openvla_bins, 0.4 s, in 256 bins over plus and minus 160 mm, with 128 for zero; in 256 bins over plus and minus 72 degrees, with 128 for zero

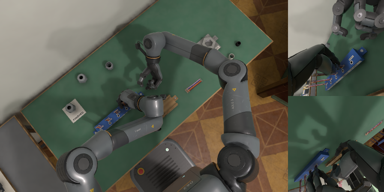R 1 -34 1009, -50 86 11, 65 30 70, 16, tips 17 24 108, 26 69 110, 6 44 75, -13 40 66. L -81 36 1013, -30 44 85, 68 72 -13, 0, tips 16 -42 122, 24 -53 125, 6 -55 124, -13 -48 120. Camera 1057, -1 -18 -98

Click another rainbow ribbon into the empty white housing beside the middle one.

128 128 128 128 128 128 42 128 128 128 128 128 128 128 128 128 128 128 128 129 133 135 128 128 128 0 128 128 128 128 128 128 128 128 128 128 128 128
